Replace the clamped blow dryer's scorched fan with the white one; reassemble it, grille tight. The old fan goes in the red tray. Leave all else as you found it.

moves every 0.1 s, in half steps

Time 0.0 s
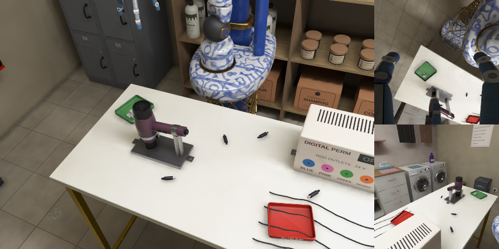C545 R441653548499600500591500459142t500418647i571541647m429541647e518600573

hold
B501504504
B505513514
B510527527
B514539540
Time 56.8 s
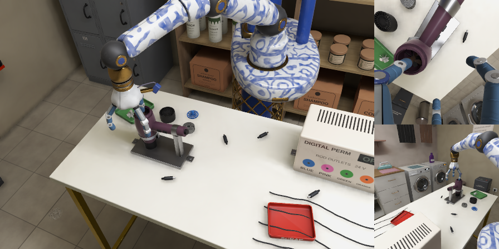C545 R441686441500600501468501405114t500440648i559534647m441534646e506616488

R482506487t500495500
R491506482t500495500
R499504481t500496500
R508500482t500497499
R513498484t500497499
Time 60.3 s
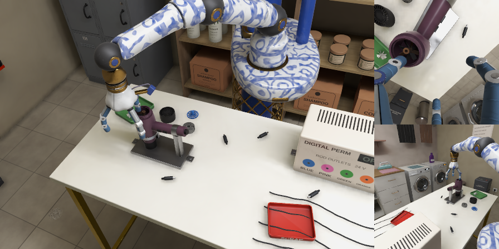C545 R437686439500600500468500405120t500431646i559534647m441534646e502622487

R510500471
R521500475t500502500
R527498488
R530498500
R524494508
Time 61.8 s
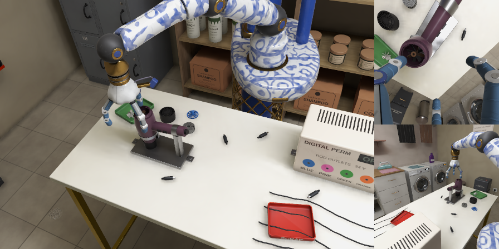C545 R440681441500600500468500405120t500432647i559534647m441534646e505616489

R490510485
R493518486
R499522496
R500518500
R499514498
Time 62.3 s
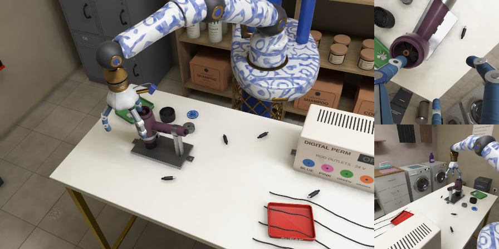C545 R439685439500600500468500405120t500432647i559534647m441534646e503620487

R496506489
R494500479
R504500475
R518502479
R527500488
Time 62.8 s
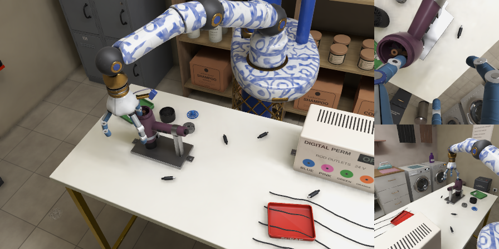C545 R439686434500600500468500405121t500430647i559534647m441534646e503623485

R532500499t500502500
R528498513t500503500
R524498523
R512498527t500502500
R501500532
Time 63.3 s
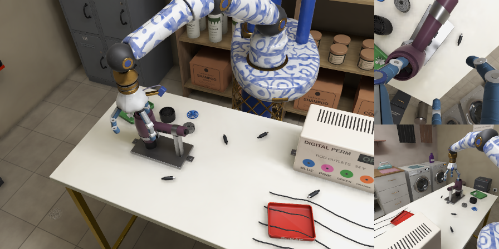C545 R445686438499600500468500405118t500435647i559534647m441534646e509613488

R490500529
R479500525t500496500
R471500513t500495499
R467500502t500495499
R471500490
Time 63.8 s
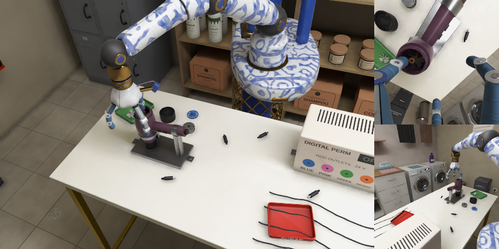C545 R440686442500600500468500405119t500434646i559534647m441534646e505616489

R475500479t500496500
R486500473t500497500
R497500469
R513498472
R521498477t500502500
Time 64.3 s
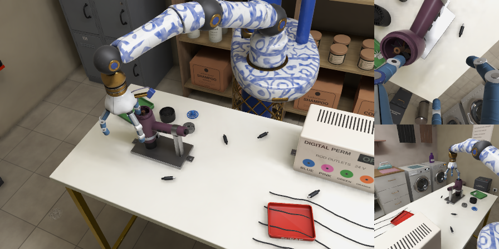C545 R438686436500600500467500405122t500429646i559534647m441534646e502624485

R524494489
R519490499t500502500
R510482505
R503476507
R493480526
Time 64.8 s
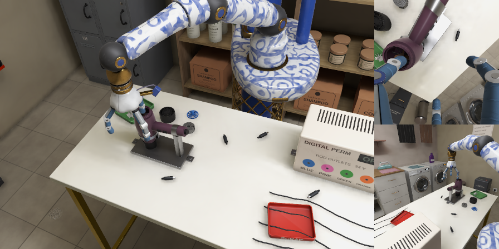C545 R442682435499600500468500405120t500431646i559534647m441534646e505619486

R487488545
R488494536
hold
hold
hold
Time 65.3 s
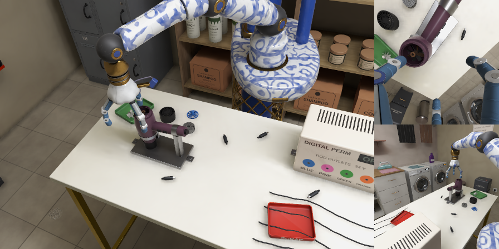C545 R440681441500600500468500405120t500431646i559534647m441534646e505616489

R495504491
R489512481
R491522482
R497524493
R500520500
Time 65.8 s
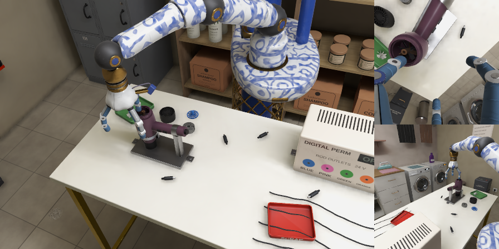C545 R438685438500600500468500405120t500431646i559534647m441534646e503621487

R502514499
R504506494
R510498488
R514498486
R516500492
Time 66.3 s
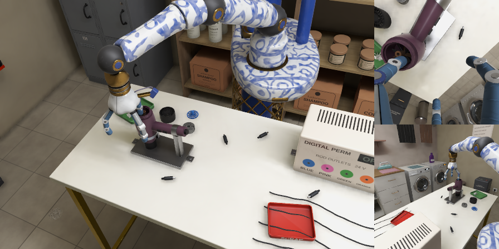C545 R439686437499600500468500405120t500432646i559534647m441534646e504621486

R519502499t500500501
R517500506
R513498512t500498500
R508498516
R503498518t500496499
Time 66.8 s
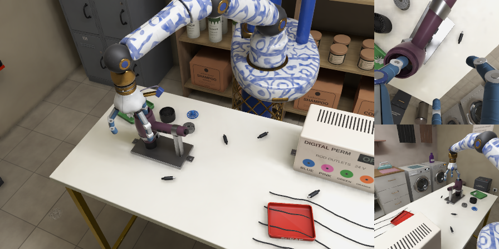C545 R444686438500600500468500405118t500434647i559534647m441534646e507615488

R495498517
R488498513
R482500509
R482500503
R483500495
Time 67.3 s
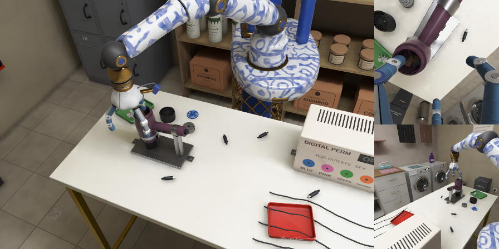C545 R441686441500600500467500405121t500430646i559534647m441534646e505616489

R490500489
R492500484t500502500
R497500480
R501500478t500504501
R511500483t500504501
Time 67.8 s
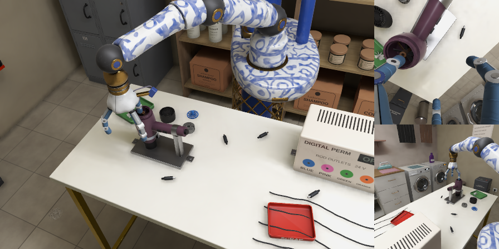C545 R439686437500600500468500405122t500429646i559534647m441534646e503622486

R519500489t500504501
R526500495t500505501
R530500500
R532500505
R531502510
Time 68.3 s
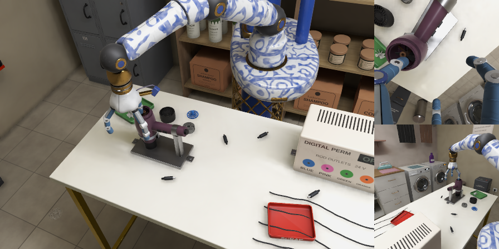C545 R440686438498600501472500404117t500437647i559534647m441534646e506616487

R526502512
R518504513t500494499
R509504512t500489499
R500504511t500486499
R488504509t500482498
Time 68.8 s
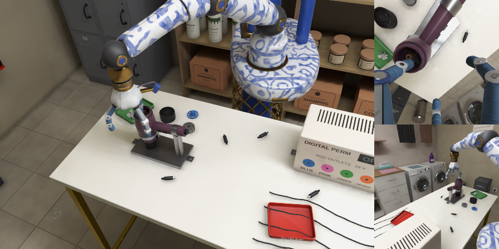C545 R441685440499600501471500404112t500444648i559534647m441534646e506615489

R481502505t500480497
R478500491t500490498
R482500479t500498500
R492500473
R507500472t500504501
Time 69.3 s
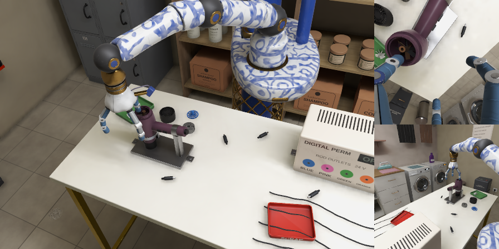C545 R437686437500600500468500405123t500427646i559534647m441534646e502624486

R521500475t500504500
R528498483
R531498497t500502500
R531498510t500502501
R525498521t500502501
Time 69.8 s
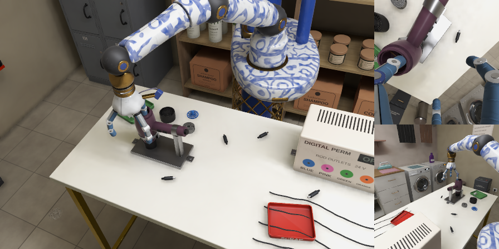C545 R444686435499600500468500405121t500431646i559534647m441534646e507617486

R517498528t500502501
R503500531
R492500531
R482500526t500496499
R475500518t500496499
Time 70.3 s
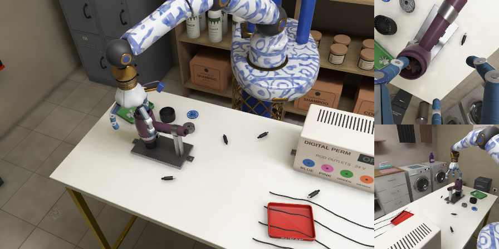C545 R444685442500600500468500405118t500435647i559534647m441534646e508612490

R476496505t500496499
R482490496t500496499
R490484495t500496499
R496478495t500499500
R500482496t500501500
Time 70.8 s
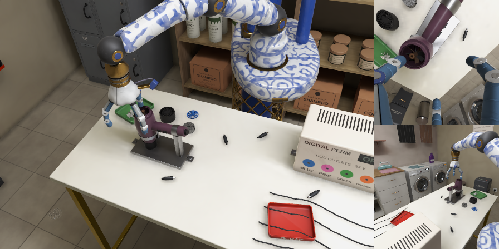C545 R440682442500600500468500405121t500430646i559534647m441534646e505616489

R500488496
hold
hold
hold
R497504482
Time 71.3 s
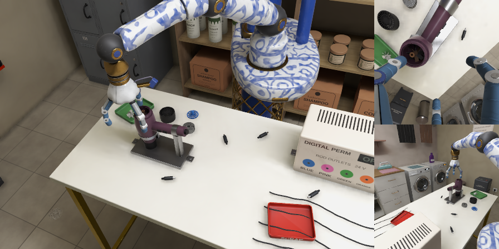C545 R440681441500600500468500405120t500432646i559534647m441534646e505616489

R494510466
R496520472
R498524490
R500520500
R500514500
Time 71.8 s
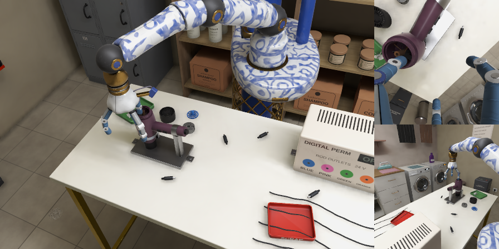C545 R439686436500600500468500405120t500432646i559534647m441534646e503622486

R509506495
R516498492
R520496497
R519500506
R516500513
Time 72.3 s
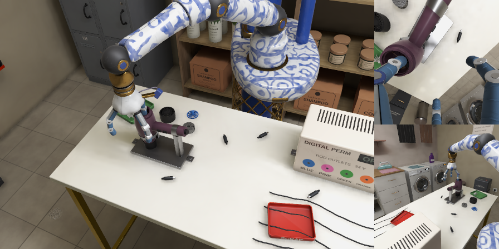C545 R443686436500600500468500405120t500432646i559534647m441534646e506618486

R513500517
R505498519
R495498521
R488500519
R481500513
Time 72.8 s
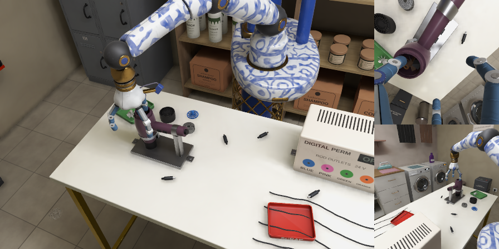C545 R443686441500600500468500405120t500432646i559534647m441534646e507613489

R478500504t500500501
R479500495
R482500485
R489500481t500502500
R499500479
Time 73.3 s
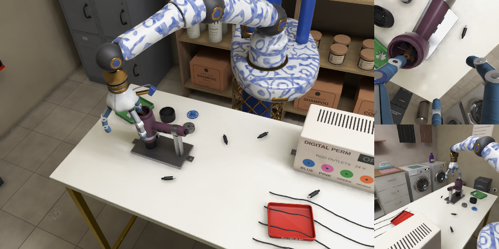C545 R438686439500600500468500405120t500431647i559534647m441534646e503620487

R505500479t500502500
R513500482t500502500
R519498487
R525498493
R527498498t500499500
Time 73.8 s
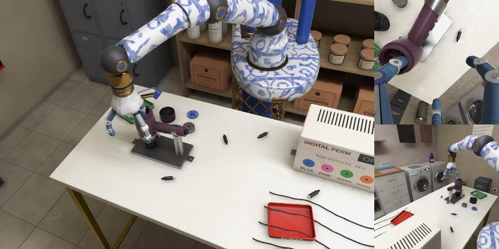C545 R443686435499600500468500405119t500433647i559534647m441534646e505619486

R525498510
R519498523
R507500530t500499500
R495500532
R484500527t500495499
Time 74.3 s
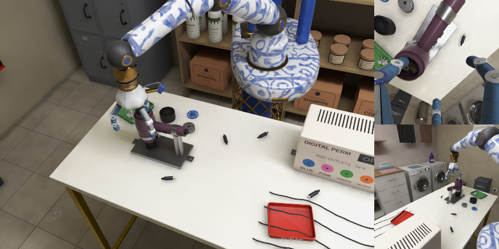C545 R444686441499600500468500405118t500435647i559534647m441534646e509612489

R475500520
R469500507t500495499
R468500495
R473502484t500495499
R479500478
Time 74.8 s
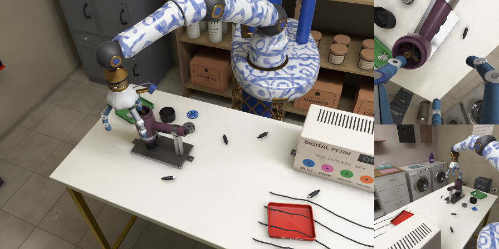C545 R438686440500600500467500406121t500430646i559534647m441534646e503619488

R491500471
R503498469t500499500
R513496478t500501501
R515490490t500503501
R512482498
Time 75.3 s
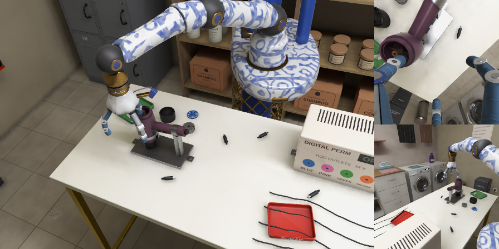C545 R439684435500600500468500405121t500430647i559534647m441534646e503623485

R504476505
R501480525
R501488544
R502494535
hold
